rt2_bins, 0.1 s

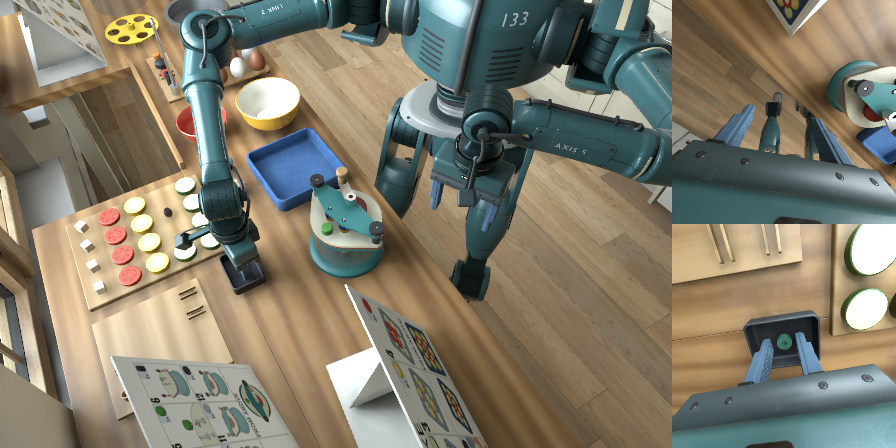R 515 -303 25, 0 -1 -100, -56 -83 1, 33. L 380 72 213, 0 1 -100, -16 -99 -1, 80. Base. Camera 921 92 869, -54 -25 -80, -38 92 -3

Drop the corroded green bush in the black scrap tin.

0 128 128 132 128 128 128 179 128 128 128 128 128 128 70 128 128 128
